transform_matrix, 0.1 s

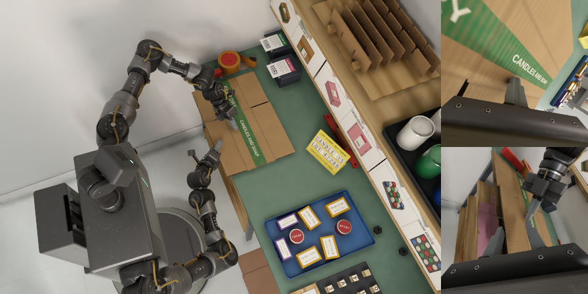R 422 274 47, 55 73 -40, 55 5 84, 45. L 530 350 27, 30 -51 -81, 40 -70 59, 0. Base. Camera 285 -373 1535, 9 39 -91, 96 -29 -3
right matrix: -0.631 0.548 0.549 0.422 0.679 0.049 0.732 0.274 0.374 0.835 -0.403 0.047; gripper: 0.045
left matrix: 0.866 0.398 0.302 0.530 0.500 -0.700 -0.510 0.350 0.009 0.593 -0.805 0.027; gripper: 0.000
base: 0.000 0.000 0.000

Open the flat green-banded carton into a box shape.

right matrix: -0.664 0.451 0.596 0.434 0.679 0.031 0.733 0.276 0.312 0.892 -0.327 0.045; gripper: 0.044
left matrix: 0.866 0.405 0.293 0.529 0.499 -0.704 -0.505 0.350 0.002 0.583 -0.812 0.019
